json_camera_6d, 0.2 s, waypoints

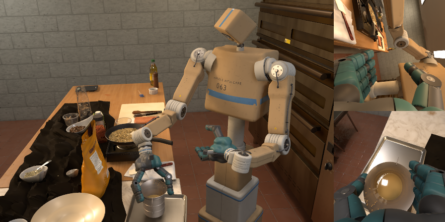R -56 363 1305, 22 93 -30, -95 14 -27, 113, tips 0 -73 180, 43 65 183, 14 65 183, -14 65 183, -43 65 183. L 200 140 1452, -40 -27 87, 12 -96 -24, 86, tips 0 58 181, 43 -54 184, 14 -54 184, -14 -54 184, -43 -54 184. Camera 953, -3 -92 -38
{"right": {"position": [-0.056, 0.363, 1.305], "rotation": [0.209, -0.343, -0.916, -0.952, 0.143, -0.271], "gripper": 0.113, "thumb": [0.000, -0.073, 0.180], "index": [0.043, 0.065, 0.183], "middle": [0.014, 0.065, 0.183], "ring": [-0.014, 0.065, 0.183], "little": [-0.043, 0.065, 0.183]}, "left": {"position": [0.200, 0.140, 1.452], "rotation": [-0.907, -0.003, -0.420, 0.117, -0.963, -0.244], "gripper": 0.086, "thumb": [0.000, 0.058, 0.181], "index": [0.043, -0.054, 0.184], "middle": [0.014, -0.054, 0.184], "ring": [-0.014, -0.054, 0.184], "little": [-0.043, -0.054, 0.184]}}

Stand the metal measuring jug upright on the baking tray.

{"right": {"position": [-0.056, 0.367, 1.307], "rotation": [0.214, -0.340, -0.916, -0.949, 0.149, -0.278], "gripper": 0.098, "thumb": [0.000, -0.051, 0.182], "index": [0.043, 0.056, 0.184], "middle": [0.014, 0.055, 0.184], "ring": [-0.014, 0.055, 0.184], "little": [-0.043, 0.056, 0.184]}, "left": {"position": [0.200, 0.140, 1.452], "rotation": [-0.907, -0.004, -0.421, 0.117, -0.963, -0.243], "gripper": 0.086, "thumb": [0.000, 0.058, 0.181], "index": [0.043, -0.054, 0.184], "middle": [0.014, -0.054, 0.184], "ring": [-0.014, -0.054, 0.184], "little": [-0.043, -0.054, 0.184]}}
